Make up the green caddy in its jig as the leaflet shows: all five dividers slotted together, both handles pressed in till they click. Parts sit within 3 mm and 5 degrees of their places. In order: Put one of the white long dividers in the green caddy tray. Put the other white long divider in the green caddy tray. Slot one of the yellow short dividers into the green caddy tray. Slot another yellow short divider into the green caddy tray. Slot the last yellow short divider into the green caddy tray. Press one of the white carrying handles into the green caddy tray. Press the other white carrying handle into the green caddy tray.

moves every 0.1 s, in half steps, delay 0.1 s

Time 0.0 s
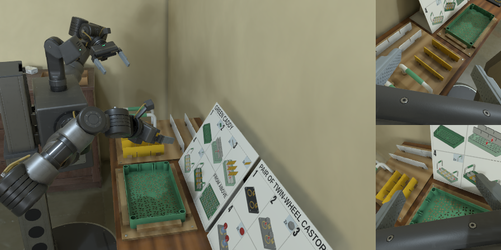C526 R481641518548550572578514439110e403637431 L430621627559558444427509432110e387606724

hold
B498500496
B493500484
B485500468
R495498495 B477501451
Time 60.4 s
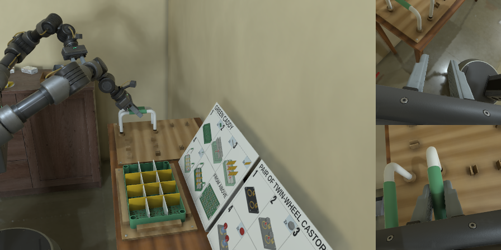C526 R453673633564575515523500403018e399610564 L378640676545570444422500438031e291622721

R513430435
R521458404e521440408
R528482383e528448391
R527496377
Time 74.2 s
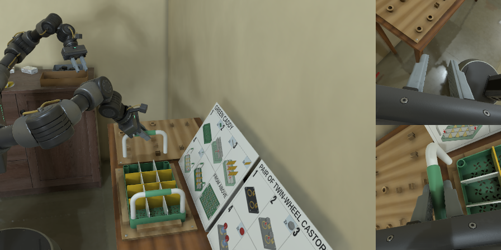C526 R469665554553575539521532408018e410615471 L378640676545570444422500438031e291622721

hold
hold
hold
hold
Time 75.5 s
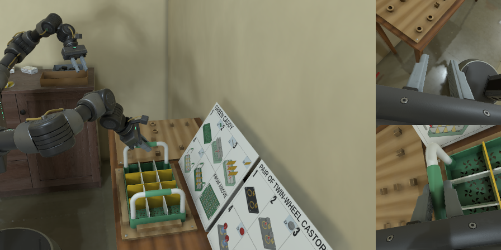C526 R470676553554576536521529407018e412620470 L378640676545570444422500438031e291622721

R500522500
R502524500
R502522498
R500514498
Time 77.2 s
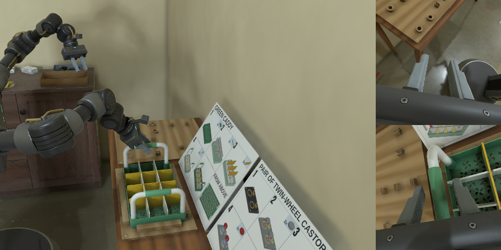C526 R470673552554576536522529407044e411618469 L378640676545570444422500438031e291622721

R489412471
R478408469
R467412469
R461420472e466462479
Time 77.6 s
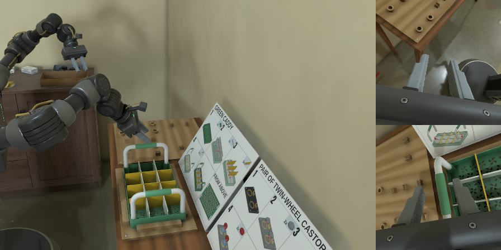C526 R468656547554576537522529407044e405611466 L378640676545570444422500438031e291622721

R466436477e465460483
R475454483e468462487
R487476491
hold
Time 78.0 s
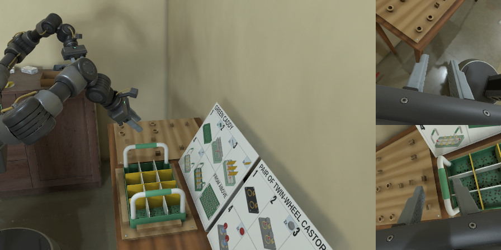C526 R462645542554576536522529407044e400605463 L378640676545569444422500438031e291622721

R500500500
hold
hold
hold
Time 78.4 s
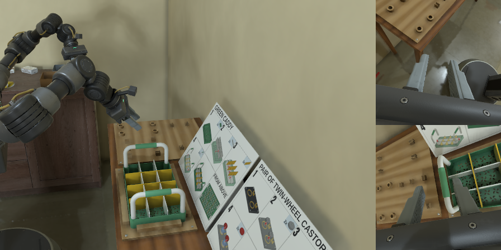C526 R462644542554576536521529407044e400604463 L378640676545570444422500438031e291622721

hold
hold
hold
hold
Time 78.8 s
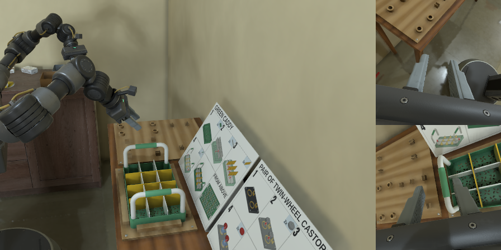C526 R462644542554576536522529407044e400604463 L378640676545570444422500438031e291622721

hold
hold
hold
hold
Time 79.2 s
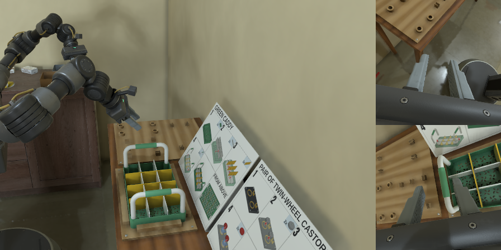C526 R462644542554576536522529407044e400604463 L378640676545570444422500438031e291622721

done
